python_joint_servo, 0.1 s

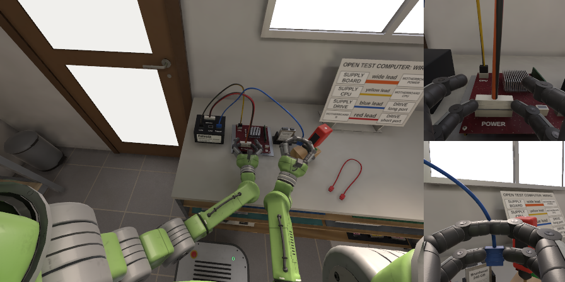R joints 0 -33 19 106 52 31 19, 515 -297 1064, 88 -39 26, -40 -91 0, 0, tips 19 -9 129, 18 0 130, -18 17 130, -18 -18 130. L joints -50 3 18 63 79 58 -13, 587 -114 917, 99 -1 -14, -1 -100 0, 65, tips 18 41 142, 18 -41 143, -18 -29 144, -18 30 146. Torso joints 752. Base. Camera 109 5 1588, 58 5 -82, 9 -100 0
right.servo_j([0.000, -0.579, 0.338, 1.850, 0.911, 0.543, 0.324])
right.gripper.move(0.000)
right.move_thumb(0.019, -0.009, 0.129)
right.move_index(0.018, 0.000, 0.130)
right.move_middle(-0.018, 0.017, 0.130)
right.move_ring(-0.018, -0.018, 0.130)
left.servo_j([-0.879, 0.048, 0.309, 1.098, 1.386, 1.006, -0.234])
left.gripper.move(0.065)
left.move_thumb(0.018, 0.041, 0.142)
left.move_index(0.018, -0.041, 0.143)
left.move_middle(-0.018, -0.029, 0.144)
left.move_ring(-0.018, 0.030, 0.146)
torso.move(0.752)
base.move(0.000, 0.000, 0.000)

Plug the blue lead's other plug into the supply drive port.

right.servo_j([0.004, -0.561, 0.327, 1.845, 0.889, 0.511, 0.369])
right.move_thumb(0.019, 0.008, 0.117)
right.move_index(0.018, -0.026, 0.106)
right.move_middle(-0.018, -0.011, 0.110)
right.move_ring(-0.018, 0.011, 0.109)
left.servo_j([-0.895, -0.139, 0.434, 1.272, 1.550, 1.038, -0.440])
left.gripper.move(0.066)
left.move_thumb(0.018, 0.041, 0.143)
left.move_index(0.018, -0.041, 0.142)
left.move_middle(-0.018, -0.025, 0.141)
left.move_ring(-0.018, 0.031, 0.142)
